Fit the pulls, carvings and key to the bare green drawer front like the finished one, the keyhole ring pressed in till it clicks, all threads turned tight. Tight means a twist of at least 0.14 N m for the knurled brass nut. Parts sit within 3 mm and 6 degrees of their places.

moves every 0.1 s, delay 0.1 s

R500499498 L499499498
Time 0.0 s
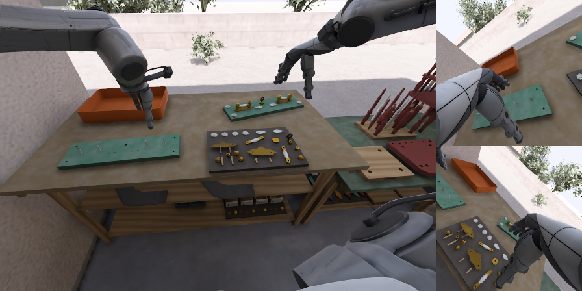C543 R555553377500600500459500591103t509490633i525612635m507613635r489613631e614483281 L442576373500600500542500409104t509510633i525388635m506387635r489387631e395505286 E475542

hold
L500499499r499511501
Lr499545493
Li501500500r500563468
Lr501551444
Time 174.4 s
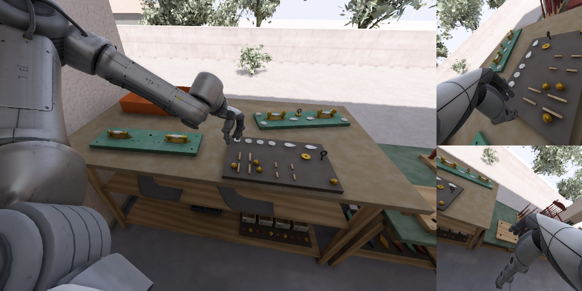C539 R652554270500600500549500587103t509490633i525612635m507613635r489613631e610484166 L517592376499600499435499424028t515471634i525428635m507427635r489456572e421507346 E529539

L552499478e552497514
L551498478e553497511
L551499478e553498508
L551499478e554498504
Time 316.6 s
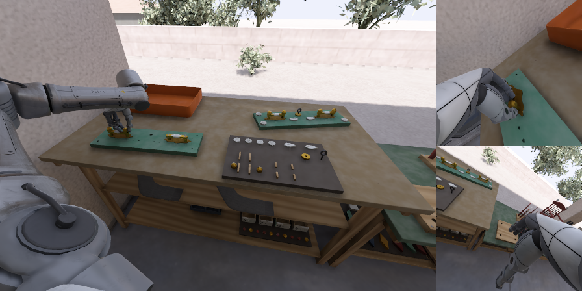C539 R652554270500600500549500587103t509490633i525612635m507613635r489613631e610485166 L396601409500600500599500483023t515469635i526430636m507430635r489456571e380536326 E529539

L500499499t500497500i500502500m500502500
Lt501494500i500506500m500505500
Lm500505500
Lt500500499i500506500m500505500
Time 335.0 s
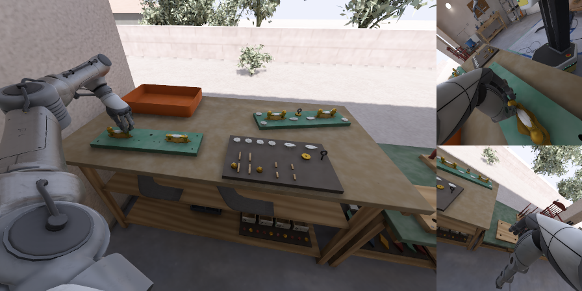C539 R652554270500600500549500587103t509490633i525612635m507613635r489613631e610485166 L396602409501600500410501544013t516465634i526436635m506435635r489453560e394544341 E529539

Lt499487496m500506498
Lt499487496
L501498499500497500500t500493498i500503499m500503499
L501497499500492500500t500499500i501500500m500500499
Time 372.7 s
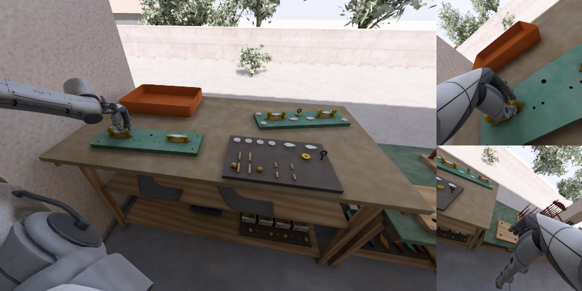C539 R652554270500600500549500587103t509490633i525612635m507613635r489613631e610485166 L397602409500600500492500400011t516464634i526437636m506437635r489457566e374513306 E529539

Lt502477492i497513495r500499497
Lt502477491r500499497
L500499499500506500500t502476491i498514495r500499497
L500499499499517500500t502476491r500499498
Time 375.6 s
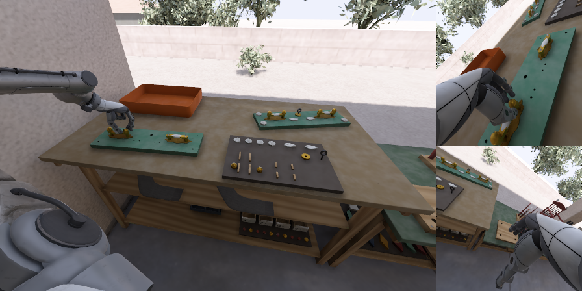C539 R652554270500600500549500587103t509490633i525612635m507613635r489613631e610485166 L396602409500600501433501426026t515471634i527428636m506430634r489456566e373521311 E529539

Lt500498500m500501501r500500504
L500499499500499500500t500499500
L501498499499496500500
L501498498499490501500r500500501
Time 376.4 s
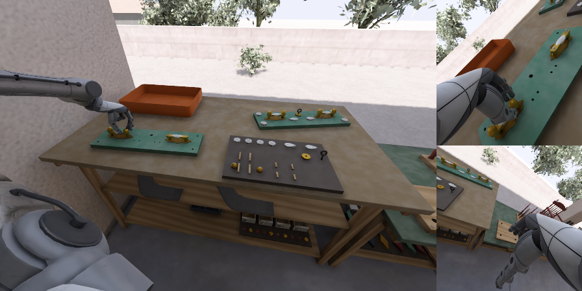C539 R652554270500600500549500587103t509490633i525612635m507613635r489613631e610485166 L396602409499600499460499408025t515470634i526429635m506429635r489456571e373515307 E529539

L502499499501478500500
L501500499501484500500
L501500499501489499500
L500499499501493500500
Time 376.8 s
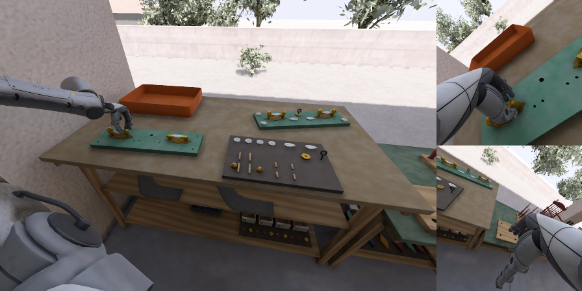C539 R652554270500600500549500587103t509490633i525612635m507613635r489613631e610485166 L397603409500600499488499401025t515470634i526429635m506429635r489456571e374513306 E529539

hold
L500499498500499500500
hold
hold
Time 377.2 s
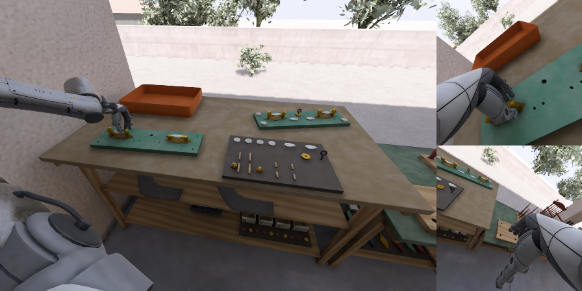C539 R652554270500600500549500587103t509490633i525612635m507613635r489613631e610485166 L397602409500600500492500400025t515470634i526429635m506429635r489456571e374513306 E529539

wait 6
L501498498
hold
L501499499
hold
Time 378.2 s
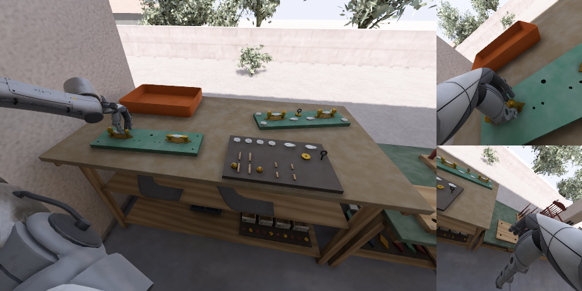C539 R652554270500600500549500587103t509490633i525612635m507613635r489613631e610485166 L397602408500600500492500400025t515470634i526429635m506429635r489456571e374513306 E529539

L500499499
Lt500499500i500502500m500502500
Lt501496500i500505500m500505500
Li500505500m500505500
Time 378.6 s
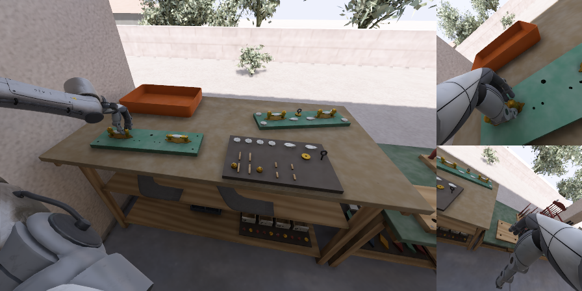C539 R652554270500600500549500587103t509490633i525612635m507613635r489613631e610485166 L397602408500600500492500400021t515468634i526431636m506432636r489456571e374513306 E529539

Lt501496500i500505500m500505500
Lt501496500i500505500m500505500
Lt500501500i500506500m500506500
Lt500494498i499503498m500503498
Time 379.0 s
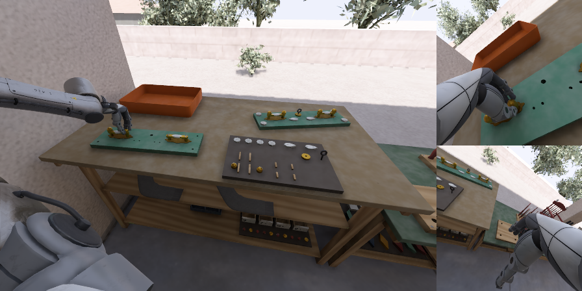C539 R652554270500600500549500587103t509490633i525612635m507613635r489613631e610485166 L397602408500600500492500400014t516466635i526436636m506436636r489456571e374513306 E529539

Lt502482494i498508496m500508495r500500497
Lt503471489i497512495m500512493
Lt503470488i497514495m499513493r500500497
Lt503471488m499514493r500500497
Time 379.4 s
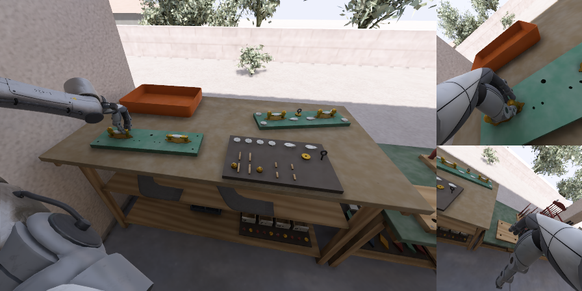C539 R652554270500600500549500587103t509490633i525612635m507613635r489613631e610485166 L397603408500600499492499400011t516464634i526437635m507437635r489456568e374513306 E529539

Lt503471488r500500497
Lt503471488r500500497
Lt503471488r500499497
Lt503471488r500499497
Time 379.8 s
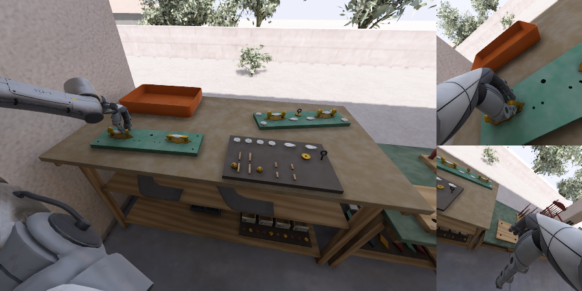C539 R652554270500600500549500587103t509490633i525612635m507613635r489613631e610485166 L397603408500600500492499400011t516464634i526437635m507437635r489456564e374513306 E529539

Lt503471488r500499497
L500498499500502500500t503471488
L500498499500511500500t503471488r500499498
L500498499500522500500t503471488
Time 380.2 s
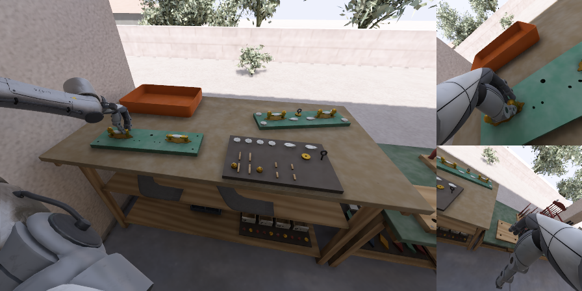C539 R652554270500600500549500587103t509490633i525612635m507613635r489613631e610485166 L397603408500600499485499401010t516463634i526437635m507437635r489455561e374513306 E529539

L500498499500527500500t503472488r500499499
L500498499500528500500t502472488i497515494
L501498499500530500500t502472489
L502498499500530500500t502472489
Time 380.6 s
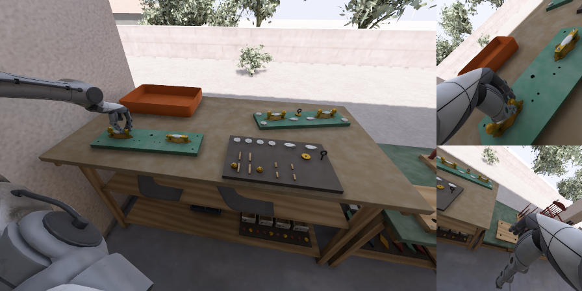C539 R652554270500600500549500587103t509490633i525612635m507613635r489613631e610485166 L396603408499600500448500415010t516463634i526435636m506438635r489454560e373517308 E529539

L502498499500521500500t502472489m500512494
L503498499500509500500t502472488i497517493
Lt502472488
L503497497t502471488m499510495
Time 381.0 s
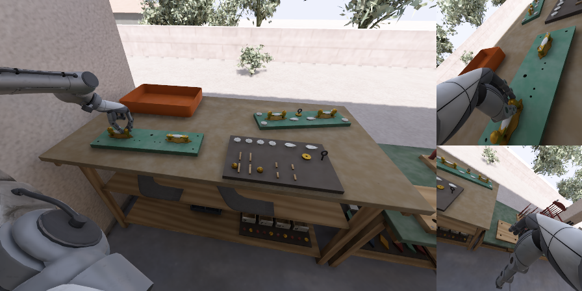C539 R652554270500600500549500587103t509490633i525612635m507613635r489613631e611485166 L397603409499600500433500426010t516464634i525435635m507440634r489454560e373520310 E529539

Lt502471488m499509495
Lt502471488
L500498499t502471487
Lt502471488
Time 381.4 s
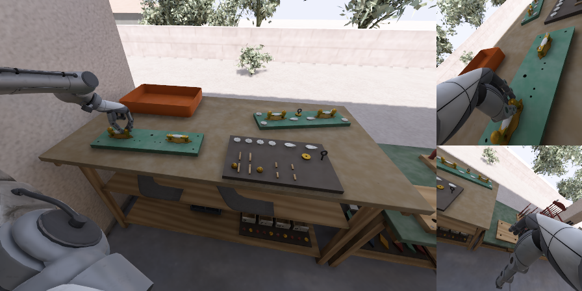C539 R652554270500600500549500587103t509490633i525612635m507613635r489613631e611485166 L397603408500600500433500426009t516463634i525435635m506441634r489454560e373521310 E529539

L501498498t502471488m500507496
Lt502472488i497518493
Lt502473489i497517494
Lt500487495i499508497m500503498
Lt500501500i499500500m499500500
Li500499500m500499500
hold
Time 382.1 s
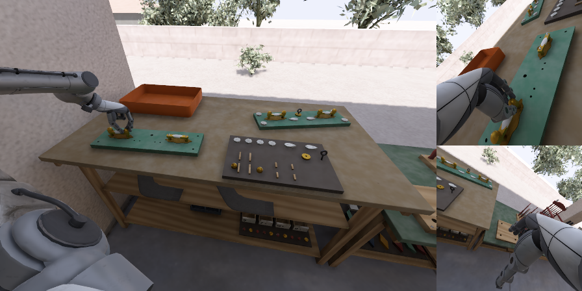C539 R652554270500600500549500587103t509490633i525612635m507613635r489613631e610485166 L397603409500600500433500426012t516465634i525434636m506440634r489454560e373521310 E529539

Lt500499500i500499500m500499500
Lt500501500i500499500m500498500
Lt499504500i500495500m500493500r500500501
Lt499507499i500494499m501488500r500502505
Lt499504500i500496500m501488501r500503507
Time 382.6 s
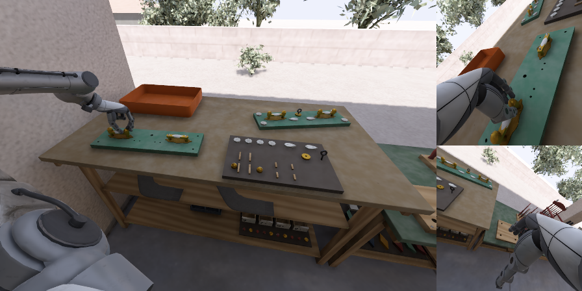C539 R652554270500600500549500587103t509490633i525612635m507613635r489613631e610485166 L397603408499600500433500426023t515470634i526429636m506432634r489455562e373521311 E529539

Li500499500m501495501r500502507
Lm500500501r500500506
Lt500499500r500500504
L500494499
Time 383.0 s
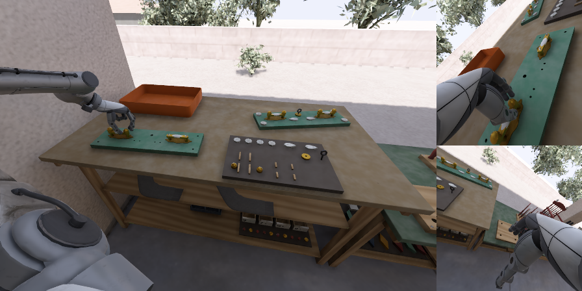C539 R652554270500600500549500587103t509490633i525612635m507613635r489613631e610485166 L397603408499600500433500426028t515471634i526428636m507427635r489456570e373521311 E529539

L501488499
L508481496
L520476492
L533478487500499500500
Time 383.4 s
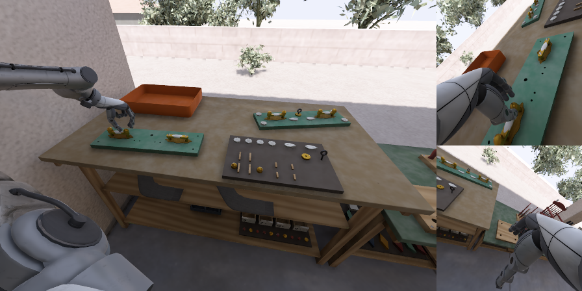C539 R652554270500600500549500587103t509490633i525612635m507613635r489613631e610485166 L401596407499600500433500426027t515471634i526428636m507427636r489457571e373517308 E529539

L544487482500498500500
L550495480500497499500
L552498480500497499500
L553499480
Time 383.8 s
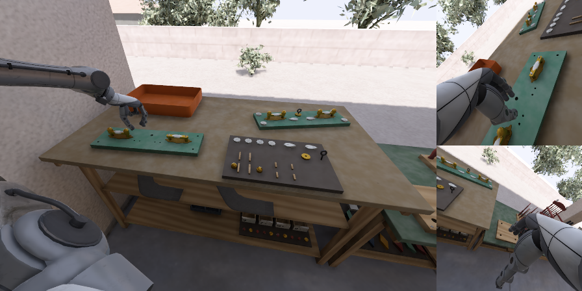C539 R652554270500600500549500587103t509490633i525612635m507613635r489613631e610485166 L421593400499600500436499423027t515471634i526428636m507427636r489457571e374512305 E529539

L553499480500498499500
L552499480500497499500
L552499480500497499500
L552499480501497499500
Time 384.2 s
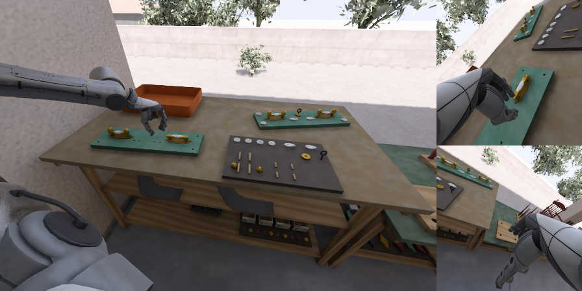C539 R652554270500600500549500587103t509490633i525612635m507613635r489613631e610485167 L444593391499600499438499421027t515471634i526428636m507427636r489457571e374514308 E529539

L551500481
L552500481500498499500
L552499481500497499500
L552499481500497500500
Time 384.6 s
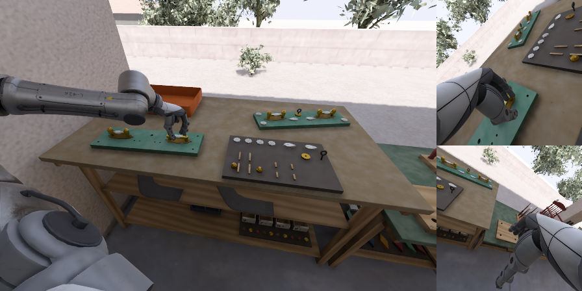C539 R652554270500600500549500587103t509490633i525612635m507613635r489613631e610485166 L466593383500600500441500419027t515471634i526428636m507427636r489457571e375530318 E529539

L552499481500498500500
L552499480500498500500e531549542
L552499480500498500500e540541542
L553499479500498500500e545537540
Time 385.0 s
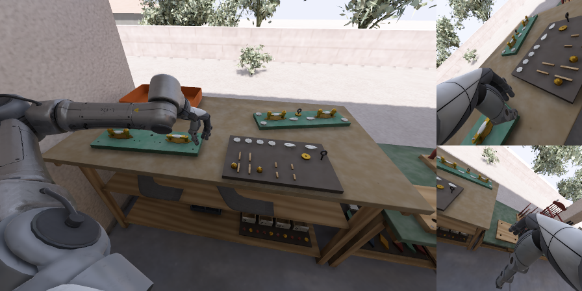C539 R652554270500600500549500587103t509490633i525612635m507613635r489613631e610485166 L489592375500600500444500417027t515471634i526428636m507427636r489457571e387551336 E529539

L552500480500498500500e550533537
L552500480500498500500e555528534
L552500480500498500500e560522531
L551500480500498500500e561517526
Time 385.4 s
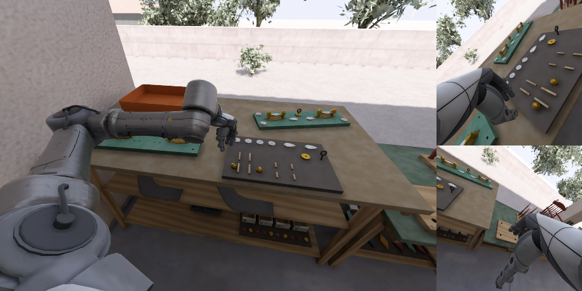C539 R652554270500600500549500587103t509490633i525612635m507613635r489613631e610485166 L511593367500600500447500415027t515471634i526428636m507427636r489457571e411563350 E529539

L551500480500498500500
L544505483500498499500
L534512486
L519515492500499500500
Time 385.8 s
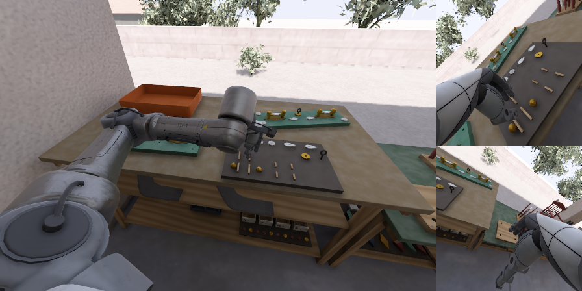C539 R652554270500600500549500587103t509490633i525612635m507613635r489613631e609485166 L530595360500600500450500414027t515471634i526428636m507427636r489457571e433569357 E529539

L506515497
L500510499
L499505500
L499501500
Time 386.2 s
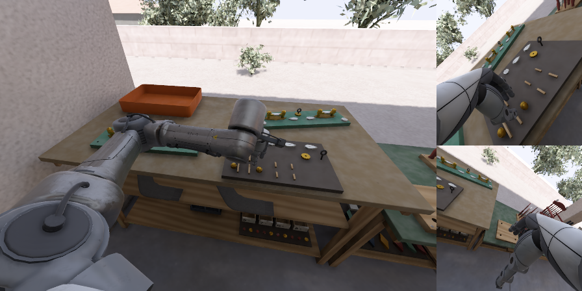C539 R652554270500600500549500587103t509490633i525612635m507613635r489613631e610485166 L532600359499600500450499413027t515471634i526428636m507427636r489457571e435573357 E529539

hold
hold
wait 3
L498500500
hold
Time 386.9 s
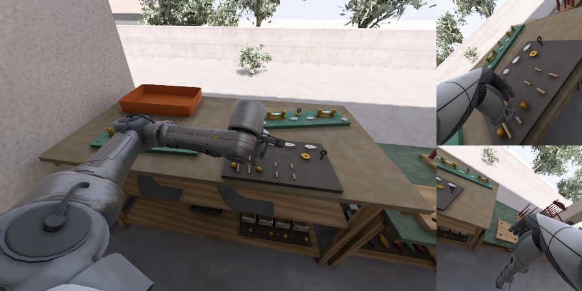C539 R652554270500600500549500587103t509490633i525612635m507613635r489613631e609485166 L532600359499600500450499413027t515471634i526428636m507427636r489457571e435573357 E529539

L498499500
hold
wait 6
L503503497t500501500
L507507495
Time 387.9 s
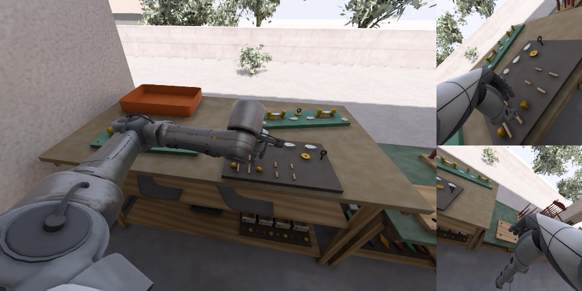C539 R652554270500600500549500587103t509490633i525612635m507613635r489613631e610485166 L532600359499600500450500413027t515471634i526428636m507427636r489457571e435573357 E529539

L508514494501500499500
L506520495
L503519497
L500513498
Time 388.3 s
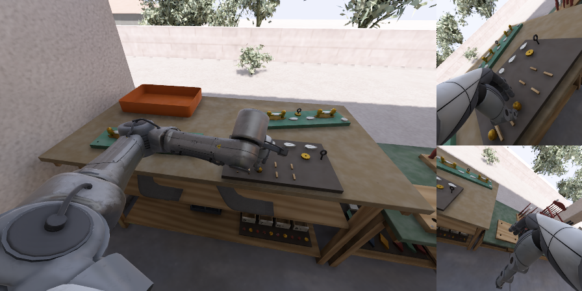C539 R652554270500600500549500587103t509490633i525612635m507613635r489613631e609485166 L535607357500600500450500413028t515472634i526428636m507427636r489457571e438578355 E529539

L499506499
L499502500
hold
hold
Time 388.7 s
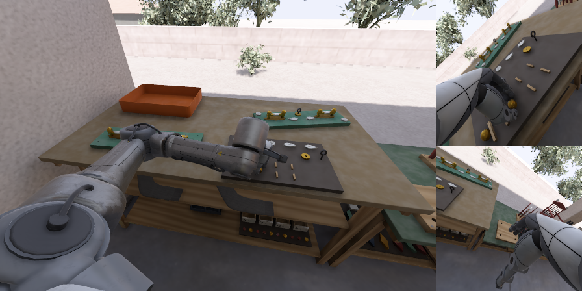C539 R652554270500600500549500587103t509490633i525612635m507613635r489613631e609485166 L535610357500600501450501413028t515472634i526428636m507427636r489457571e437580355 E529539

hold
Lt500497500i500504500m500504500
Lt501496500i500506500m500505500
Lt501496500i500506500m500506500
Lt501496501i500506500m500506500
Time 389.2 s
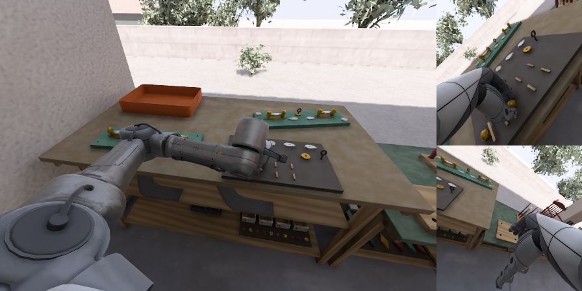C539 R652554270500600500549500587103t509490633i525612635m507613635r489613631e609485166 L535610357500600501450501413019t516468634i526433636m507432636r489457571e437580355 E529539

Li500506500m500506500
Lt500498500i500506500m500503500
Lt501496499i500502499m500502499
Lt501489497i499503498m500504498r500500498
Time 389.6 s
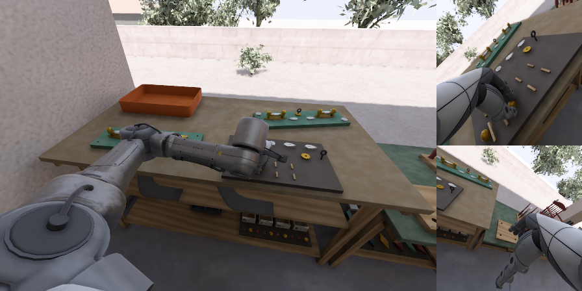C539 R652554270500600500549500587103t509490633i525612635m507613635r489613631e609485166 L535610357500600501450501413015t515468635i526438636m507436636r489457571e437580355 E529539

Lt502484496i499504498m500506497r500500497
Lt501488496m500505497r500500497
Lt501490497r500500497
Lt501490497m499506497r500500497
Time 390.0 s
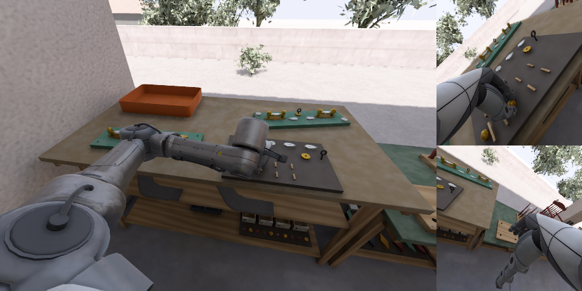C539 R652554270500600500549500587103t509490633i525612635m507613635r489613631e609485166 L535610357500600501450501413013t516465634i526437636m507436635r489457567e437580355 E529539

Lt501490497r500500497
hold
L499498499t501489497i498506498r500499497
L499495499
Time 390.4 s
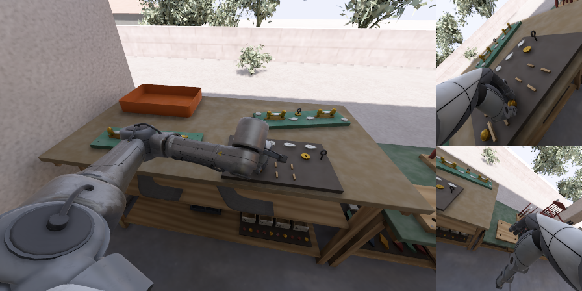C539 R652554270500600500549500587103t509490633i525612635m507613635r489613631e609485166 L535610357500600501450501413013t516465634i526437636m506436635r489456564e437580355 E529539

L499491500t501489497r500499497
L499486500t501489497i499506498r500499498e502489503
L499483499t501489497
L499483499t500489497r500498499
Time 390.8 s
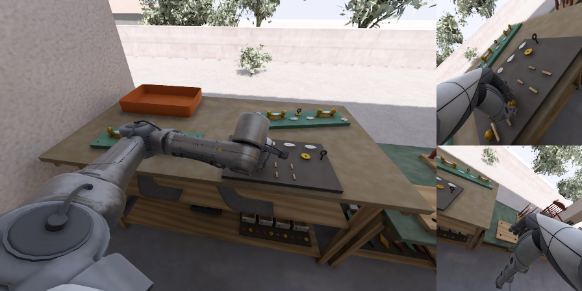C539 R652555270500600500549500587103t509490633i525612635m507613635r489613631e609485166 L535605357500600501450501413013t516465634i526437636m506436635r489455561e438576356 E529539

L499488499t500489497
L499493500t500489497
Lt500489497
Lt500489497m500505498
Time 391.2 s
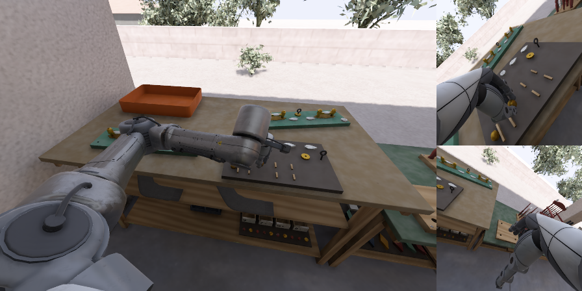C539 R652555270500600500549500587103t509490633i525612635m507613635r489613631e609485166 L535602357500600501450501413013t516465634i526437636m506436635r489453560e438575357 E529539

Lt500489497
Lt500490497
Lt500490497
L499495499t500489497
L499489499t500489497
L492483503500496500500t500489497
L480480509500489500500t500489497e493483502
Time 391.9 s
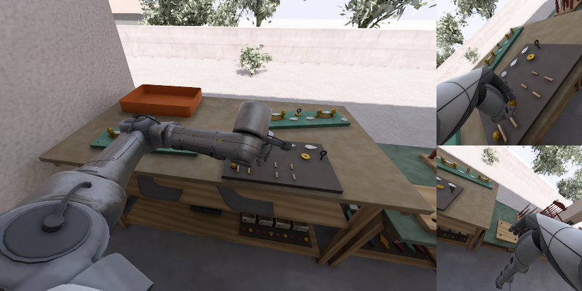C539 R652555270500600500549500587103t509490633i525612635m507613635r489613631e609485166 L534598358500600501452501412013t516465634i526437636m506436635r489453560e438572357 E529539

L468481515500480500500t500489497e481470503
L457487520500472500500t500489497e472457502
L452493522500468500500t500487497i499507498m500506498e471453499
L451497523500467500500t500486496m500507498e472455496
